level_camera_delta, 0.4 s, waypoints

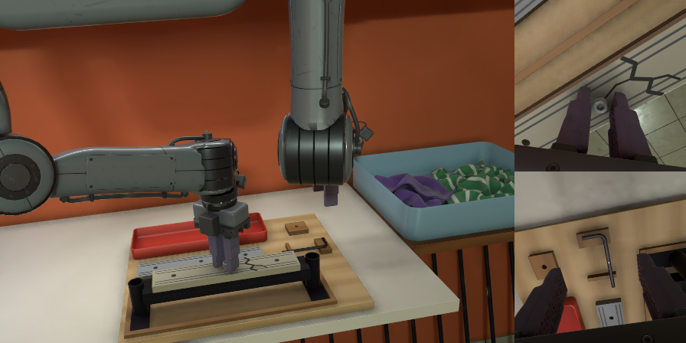R 123 428 968, 0 100 0, 18 0 -98, 72. L -89 484 798, 0 100 0, 84 0 -54, 22. Base. Camera 590, -2 36 93, 100 6 0

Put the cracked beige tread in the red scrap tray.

R500500500 L500500500500568500500 B500500500
